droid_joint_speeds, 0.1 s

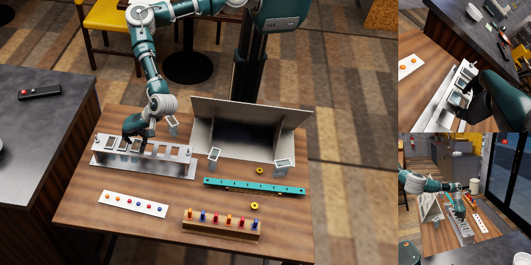R joints 46 82 -68 93 52 -90 125, 387 -568 119, -2 1 -100, -32 -95 0, 20, tips 15 22 124, 15 69 126, 6 45 63, -10 43 56, -22 42 51. Torso joints 794. Base. Camera 1212 -525 1099, -64 14 -75, 18 98 4

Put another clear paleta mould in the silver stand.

[0.11, 0.12, 0.12, 0.11, 0.07, -0.18, -0.13, 0.74, 0.000, 0.000, 0.000, 0.001, 0.020, -0.001, 0.000, -0.005, 0.020, 0.001, -0.011, 0.015, -0.002, -0.005, 0.016, 0.000, 0.000, 0.000, 0.00]
